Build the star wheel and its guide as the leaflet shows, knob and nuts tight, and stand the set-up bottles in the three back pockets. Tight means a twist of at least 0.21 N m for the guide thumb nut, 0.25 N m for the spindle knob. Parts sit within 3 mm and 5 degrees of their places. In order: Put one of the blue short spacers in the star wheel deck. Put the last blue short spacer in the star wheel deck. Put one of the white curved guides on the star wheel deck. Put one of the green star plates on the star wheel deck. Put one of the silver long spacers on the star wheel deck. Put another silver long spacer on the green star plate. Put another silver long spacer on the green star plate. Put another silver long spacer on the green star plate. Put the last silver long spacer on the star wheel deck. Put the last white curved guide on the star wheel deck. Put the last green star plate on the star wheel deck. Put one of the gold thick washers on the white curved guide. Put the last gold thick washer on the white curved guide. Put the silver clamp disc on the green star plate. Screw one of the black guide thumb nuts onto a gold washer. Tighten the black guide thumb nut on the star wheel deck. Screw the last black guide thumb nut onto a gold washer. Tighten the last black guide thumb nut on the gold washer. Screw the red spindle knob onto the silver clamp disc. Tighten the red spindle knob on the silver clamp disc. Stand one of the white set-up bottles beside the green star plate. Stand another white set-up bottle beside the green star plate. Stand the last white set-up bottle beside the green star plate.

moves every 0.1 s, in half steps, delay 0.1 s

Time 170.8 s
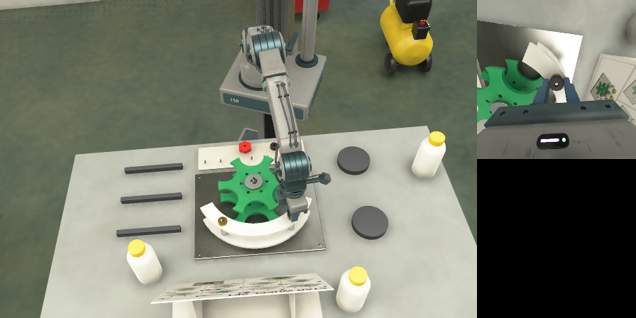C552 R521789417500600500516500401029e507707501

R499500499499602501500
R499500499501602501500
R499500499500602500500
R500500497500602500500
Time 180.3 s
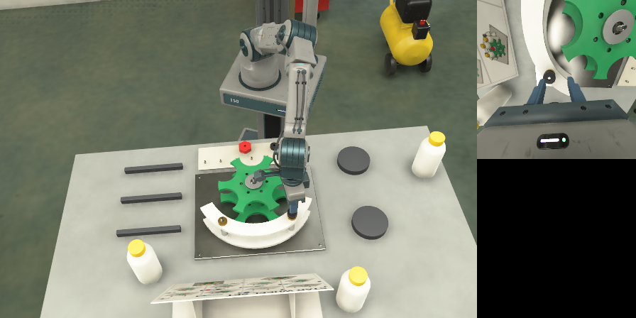C552 R520781424500600499481501598043e528701510

R490514605501468501500e501434571
R490518605500468500500e495442568
R489520603500468500500
R490522602503468500500
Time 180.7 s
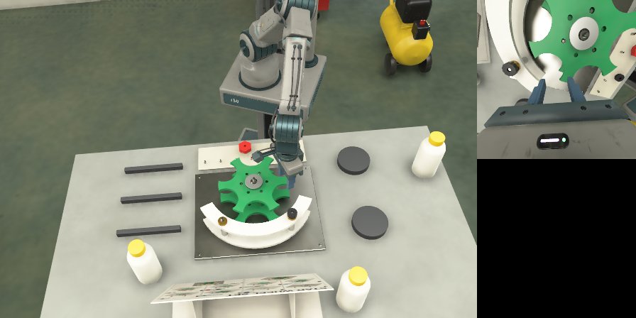C552 R518784448500600499456501590043e527684529

R490524602503468500500
R490528602501468501500
R490528602500468500500
R490530599500468500500
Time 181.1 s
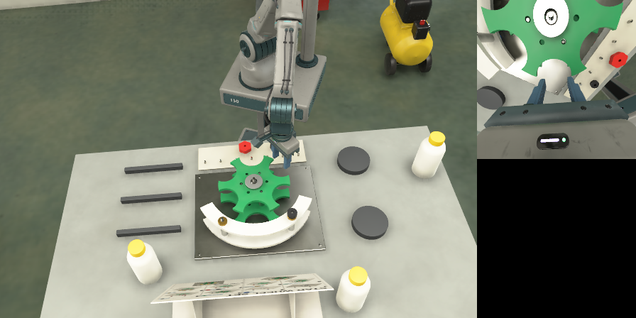C552 R516789467500600499438501579043e523677538

R490534596501468501500
R491540595501470501500
R491548592501472499500
R491554586501474499500
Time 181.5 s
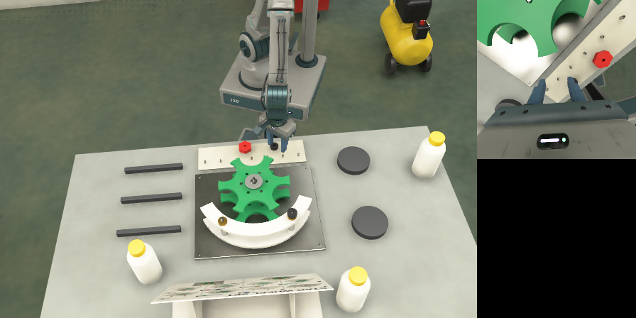C552 R514796488500600499421500562043e518672548

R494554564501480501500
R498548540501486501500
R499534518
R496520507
